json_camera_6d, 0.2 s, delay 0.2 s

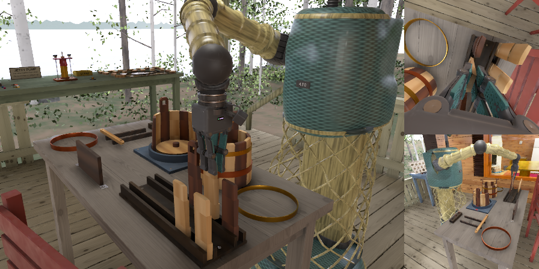R 24 69 764, 1 94 33, -78 22 -59, 11. Base. Camera 1271, 1 -95 -32
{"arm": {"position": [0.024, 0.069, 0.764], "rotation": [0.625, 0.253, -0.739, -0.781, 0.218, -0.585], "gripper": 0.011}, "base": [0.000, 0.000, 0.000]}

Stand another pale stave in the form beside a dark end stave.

{"arm": {"position": [0.026, -0.025, 0.733], "rotation": [0.530, 0.273, -0.803, -0.848, 0.191, -0.495], "gripper": 0.000}, "base": [0.000, 0.000, 0.000]}
